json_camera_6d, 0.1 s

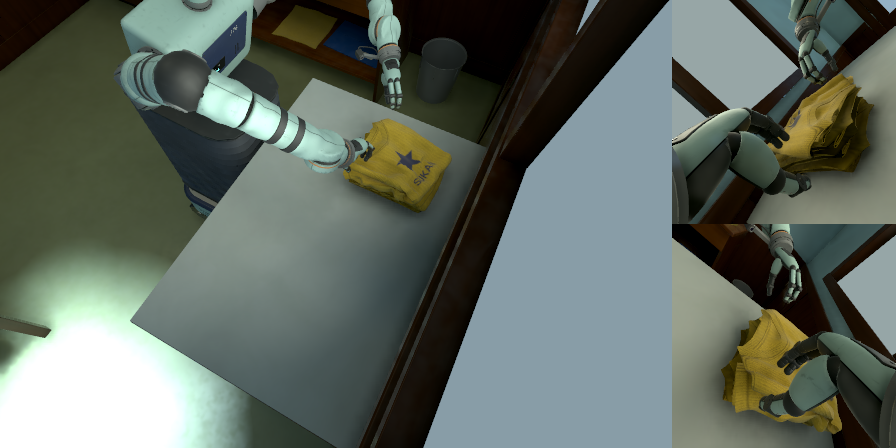R 51 -158 955, 7 36 93, 74 -64 19, 40, tips 12 13 105, 17 66 106, 3 66 106. L 157 -345 1061, 9 85 52, -17 -50 85, 48, tips 13 -9 105, 18 -70 105, 3 -70 105. Base. Camera 912, 1 -42 -91
{"right": {"position": [0.051, -0.158, 0.955], "rotation": [-0.667, -0.676, 0.312, 0.741, -0.643, 0.191], "gripper": 0.040, "thumb": [0.012, 0.013, 0.105], "index": [0.017, 0.066, 0.106], "middle": [0.003, 0.066, 0.106]}, "left": {"position": [0.157, -0.345, 1.061], "rotation": [-0.981, 0.166, -0.101, -0.172, -0.504, 0.846], "gripper": 0.048, "thumb": [0.013, -0.009, 0.105], "index": [0.018, -0.070, 0.105], "middle": [0.003, -0.070, 0.105]}, "base": [0.000, 0.000, 0.000]}

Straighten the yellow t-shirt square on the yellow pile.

{"right": {"position": [0.051, -0.157, 0.961], "rotation": [-0.699, -0.650, 0.298, 0.713, -0.667, 0.216], "gripper": 0.040, "thumb": [0.012, 0.013, 0.105], "index": [0.017, 0.066, 0.106], "middle": [0.003, 0.066, 0.106]}, "left": {"position": [0.165, -0.335, 1.056], "rotation": [-0.995, 0.084, -0.050, -0.084, -0.466, 0.881], "gripper": 0.048, "thumb": [0.013, -0.009, 0.105], "index": [0.018, -0.070, 0.105], "middle": [0.003, -0.070, 0.105]}, "base": [0.000, 0.000, 0.000]}
